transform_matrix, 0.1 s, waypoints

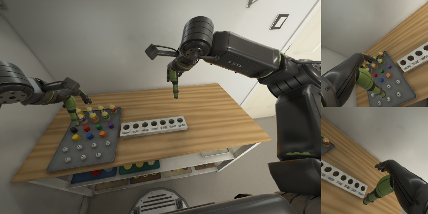R 467 -118 1098, 0 0 -100, 100 0 0, 96, tips 15 -12 123, 21 106 124, 4 106 125, -13 107 122, -28 104 102. L 426 245 1050, 0 0 -100, -100 0 0, 96, tips 15 12 123, 23 -105 124, 6 -106 125, -10 -40 76, -21 -38 76. Base. Camera 103 -11 1359, 69 -11 -71, -15 -99 0
right matrix: 0.000 1.000 -0.002 0.467 1.000 0.000 -0.001 -0.118 -0.001 -0.002 -1.000 1.098; gripper: 0.096; thumb: 0.015 -0.012 0.123; index: 0.021 0.106 0.124; middle: 0.004 0.106 0.125; ring: -0.013 0.107 0.122; little: -0.028 0.104 0.102
left matrix: 0.001 -1.000 -0.002 0.426 -1.000 -0.001 -0.002 0.245 0.002 0.002 -1.000 1.050; gripper: 0.096; thumb: 0.015 0.012 0.123; index: 0.023 -0.105 0.124; middle: 0.006 -0.106 0.125; ring: -0.010 -0.040 0.076; little: -0.021 -0.038 0.076
base: 0.000 0.000 0.000

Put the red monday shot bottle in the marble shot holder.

right matrix: 0.000 1.000 -0.001 0.467 1.000 0.000 0.000 -0.121 0.000 -0.001 -1.000 1.099
left matrix: 0.001 -1.000 -0.001 0.428 -1.000 -0.001 -0.001 0.245 0.001 0.001 -1.000 1.049; index: 0.023 -0.106 0.124; middle: 0.005 -0.106 0.125; ring: -0.010 -0.040 0.067; little: -0.022 -0.039 0.061
